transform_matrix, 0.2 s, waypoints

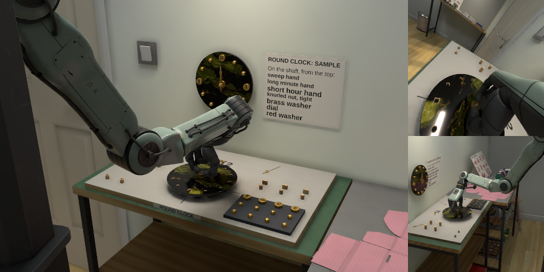R 598 -173 898, 0 0 -100, 55 83 0, 8, tips 23 36 129, 25 72 130, 8 54 76, -13 52 68. Base. Camera -572 -467 1517, 90 22 -38, 23 -97 -2
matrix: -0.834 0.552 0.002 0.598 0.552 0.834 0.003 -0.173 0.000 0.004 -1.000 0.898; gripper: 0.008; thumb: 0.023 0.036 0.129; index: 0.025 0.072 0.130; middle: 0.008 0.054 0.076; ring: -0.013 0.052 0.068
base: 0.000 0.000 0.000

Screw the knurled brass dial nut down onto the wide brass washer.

matrix: -0.640 0.768 0.000 0.597 0.768 0.640 0.000 -0.174 0.000 0.000 -1.000 0.897; gripper: 0.000; thumb: 0.023 0.044 0.125; index: 0.026 0.064 0.126
